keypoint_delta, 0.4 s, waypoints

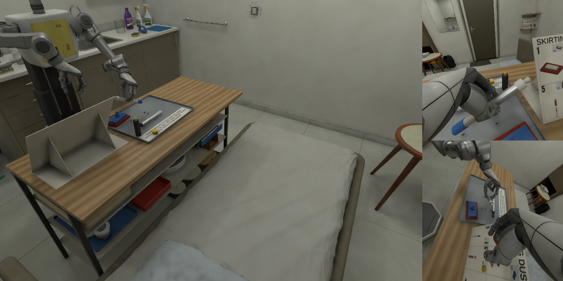R -668 506 1124, -22 97 -15, 80 26 54, 36, tips 14 25 134, 25 76 136, 6 77 136, -11 78 131. L -496 652 1340, -21 87 -45, -89 3 46, 15, tips 16 -35 134, 25 -67 135, 7 -67 135, -11 -46 60. Base. Camera 1630, 0 58 81, 100 0 0

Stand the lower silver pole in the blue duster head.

R500500500503501503496499498t500500500i500500501m500499500 L488480524490451437465452452t501475490i498514495m499513494r500500500 B500500500
